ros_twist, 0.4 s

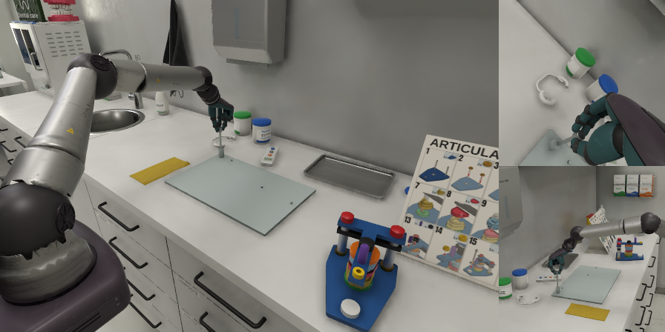R 751 284 136, 0 1 -100, 98 20 0, 8, tips 16 35 124, 24 56 125, 6 60 125, -10 40 62, -21 40 55. Base. Camera -4 -484 549, 68 56 -48, 63 -77 -1

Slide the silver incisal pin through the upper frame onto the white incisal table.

twist: {linear: {x: -0.032, y: -0.066, z: 0.223}, angular: {x: 0.00, y: 0.00, z: -0.09}}
gripper: {position: 0.000}
thumb: {thumb_x: 0.000, thumb_y: 0.003, thumb_z: 0.000}
index: {index_x: 0.000, index_y: 0.000, index_z: 0.000}
middle: {middle_x: 0.000, middle_y: 0.000, middle_z: 0.000}
ring: {ring_x: 0.000, ring_y: 0.002, ring_z: -0.008}
little: {little_x: -0.002, little_y: 0.001, little_z: -0.006}
cmd_vel: {linear: {x: 0.000, y: 0.000}, angular: {z: 0.000}}
